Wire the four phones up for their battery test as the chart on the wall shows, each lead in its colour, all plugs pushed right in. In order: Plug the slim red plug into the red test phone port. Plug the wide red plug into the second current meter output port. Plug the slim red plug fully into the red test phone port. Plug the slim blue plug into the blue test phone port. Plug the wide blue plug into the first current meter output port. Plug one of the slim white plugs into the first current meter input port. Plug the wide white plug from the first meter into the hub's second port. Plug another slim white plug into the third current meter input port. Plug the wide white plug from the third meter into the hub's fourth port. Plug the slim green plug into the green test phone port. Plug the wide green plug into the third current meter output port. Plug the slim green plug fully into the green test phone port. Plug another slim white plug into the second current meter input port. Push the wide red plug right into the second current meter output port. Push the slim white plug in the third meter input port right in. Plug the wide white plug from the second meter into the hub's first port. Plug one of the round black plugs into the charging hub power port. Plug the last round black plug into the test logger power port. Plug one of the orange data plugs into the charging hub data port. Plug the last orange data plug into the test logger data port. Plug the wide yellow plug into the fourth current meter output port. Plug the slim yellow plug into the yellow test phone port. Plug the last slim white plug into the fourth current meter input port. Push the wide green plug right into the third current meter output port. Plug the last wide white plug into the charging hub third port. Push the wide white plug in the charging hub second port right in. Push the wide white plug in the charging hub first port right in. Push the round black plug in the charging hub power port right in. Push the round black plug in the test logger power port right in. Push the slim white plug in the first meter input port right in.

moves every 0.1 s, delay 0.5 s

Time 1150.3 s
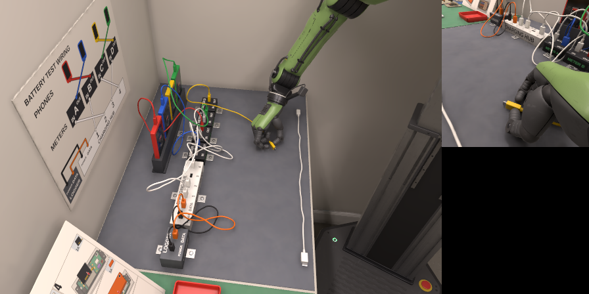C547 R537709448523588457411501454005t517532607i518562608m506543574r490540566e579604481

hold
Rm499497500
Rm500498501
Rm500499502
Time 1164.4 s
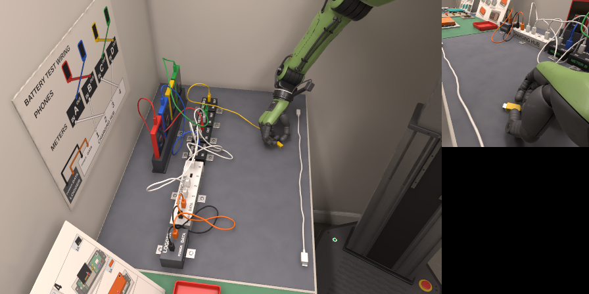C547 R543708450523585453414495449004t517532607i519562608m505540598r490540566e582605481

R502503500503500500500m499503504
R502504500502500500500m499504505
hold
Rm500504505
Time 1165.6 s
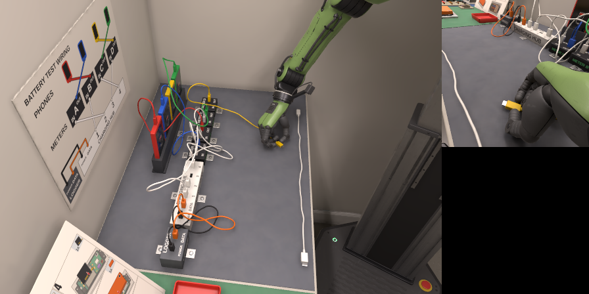C547 R543709450523588459415498448004t518531607i518562608m506540594r490540566e581604482

Rt500507498i501494497m500500497r500500497
Rt501508497i502492496m500500497
R500500499m500500497r500500497
Rt501508497i502492496m500500497r500500497
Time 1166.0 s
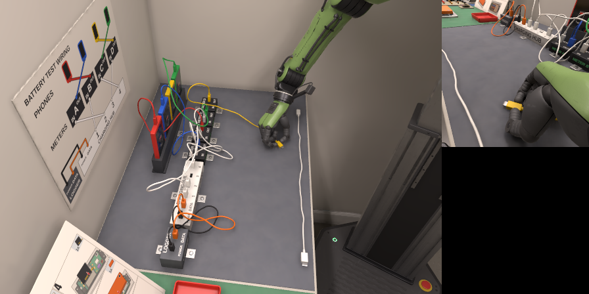C547 R543709450523588459415498448003t518532606i518558608m507544575r490540566e581604482

Rm500500497
Rm500500497r500500497
hold
Rm500500497r500501497
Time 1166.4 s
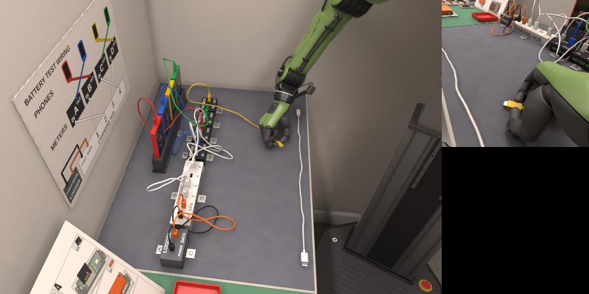C547 R543709450523588459415498448001t518534605i519557608m507544572r490540564e582604482

R499493500500497500500
R497482502499491500500m500500497r500501497
R496482494496487505500t501506497i500493496m500500497r500501498
R495491479491486513500t500504499i499495498
R494494468487486517500t500503499i499496498m500501499r500501499
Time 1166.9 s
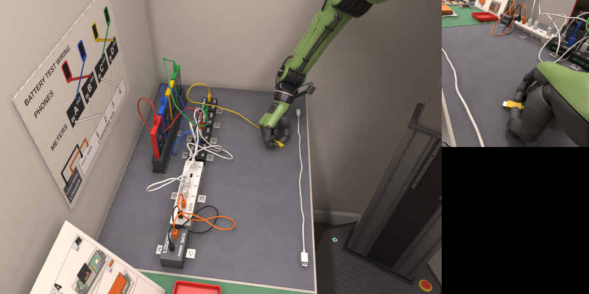C547 R543709450523588459415498448001t518534606i520557608m507544568r490540560e582604482

R492489464486486518500r500501500
R490482464487485519500t501505498i501495497
R489478466487485519500t501504498i501496498
R491479473489488516500t501503498
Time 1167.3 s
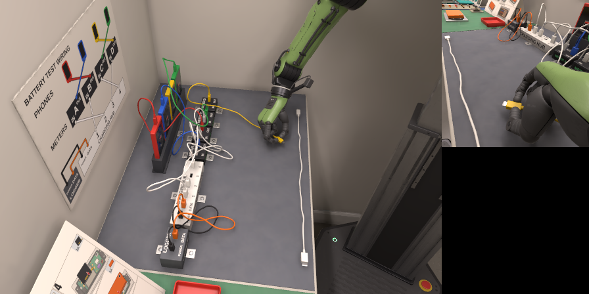C547 R542704450525588460421495439001t518534606i520557608m507544565r490542557e578600483

R494483482492491511500
R497489491495495506500
hold
R501499499
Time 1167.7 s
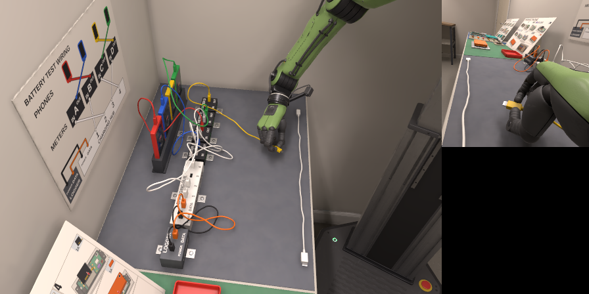C547 R538699435511584448441463428002t518534606i518557608m507545564r490543556e578606478

hold
hold
B500500498
B503500489
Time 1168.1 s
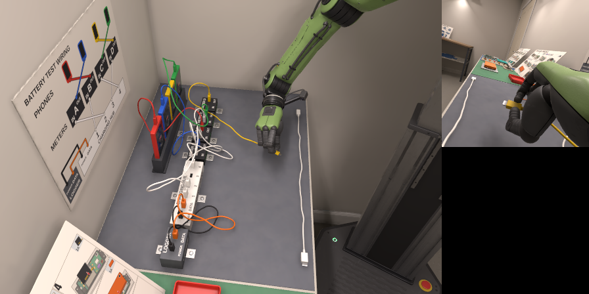C547 R535692426505579439459445427002t518534606i519557608m507545564r490543556e575607476

B508500473
R500500501 B514499456
B517499443
B519499436
